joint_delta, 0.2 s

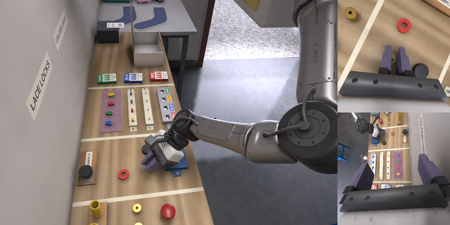R joints 80 34 -76 90 -59 58 -50, 567 -33 408, -6 82 -57, 100 9 1, 94. L joints 41 62 -93 110 -5 -60 -73, 432 365 35, 67 20 -72, 29 -96 0, 13. Torso joints 430. Camera 478 745 638, -16 -69 -70, -98 17 6

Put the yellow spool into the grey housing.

R500500500500500500500500 L512516505529517489485497
